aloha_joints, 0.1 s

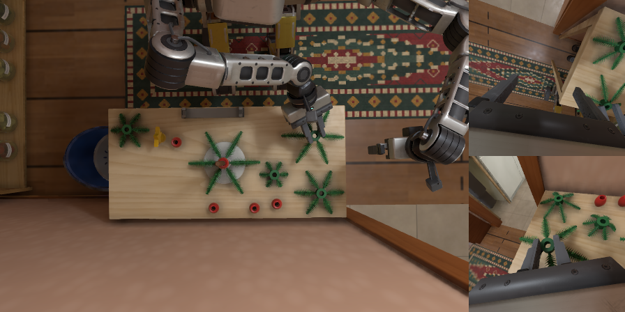R joints 130 -3 -112 108 -111 55 102, 426 130 881, 68 30 -67, 41 -91 0, 26. L joints 110 53 -90 83 -79 107 -148, 476 318 922, 0 0 -100, 0 -100 0, 110. Torso joints 221. Camera 478 -62 1836, -1 -2 -100, 7 100 -3
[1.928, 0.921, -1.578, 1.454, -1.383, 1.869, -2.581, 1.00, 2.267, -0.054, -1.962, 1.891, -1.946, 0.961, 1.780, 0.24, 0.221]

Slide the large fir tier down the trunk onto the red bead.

[1.928, 0.921, -1.579, 1.454, -1.383, 1.868, -2.581, 1.00, 2.338, 0.025, -1.905, 1.891, -1.811, 1.018, 1.692, 0.00, 0.221]
